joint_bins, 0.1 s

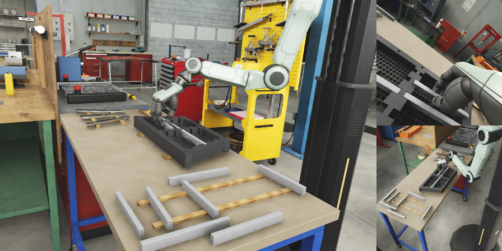R joints 12 8 92 22 -67 -35, 625 -28 70, 4 1 -100, 94 35 5, 7, tips 20 42 148, 32 67 150, 8 68 149, -13 52 68. Torso joints 815. Base. Camera 667 1161 398, -12 -95 -28, -99 11 5

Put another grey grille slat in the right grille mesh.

128 128 127 128 129 128 0 128 128 128 128 128 128 128 128 128 128 128 128 128 128 128 128
